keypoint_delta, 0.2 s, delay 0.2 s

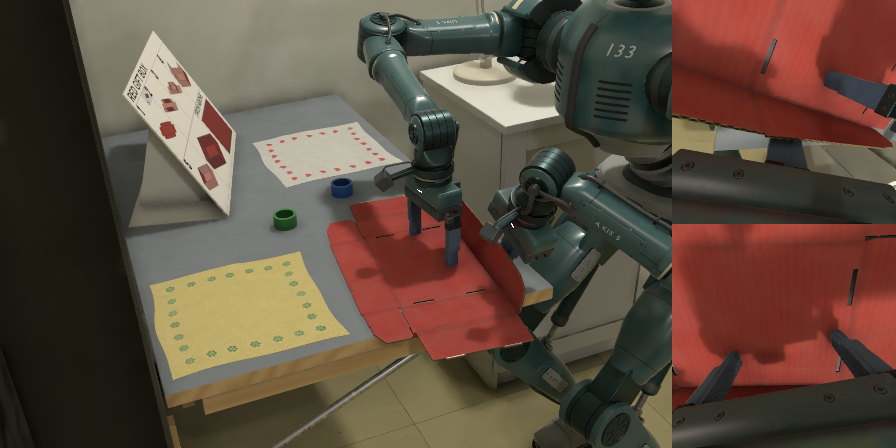R 120 693 1153, -1 100 0, -42 0 91, 110. L 225 680 1066, -18 90 39, -38 -43 82, 0. Base. Camera 1488, -3 49 87, 100 7 0

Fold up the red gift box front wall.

R500500500504500498499500505 L510477494513497509511501499 B500500500
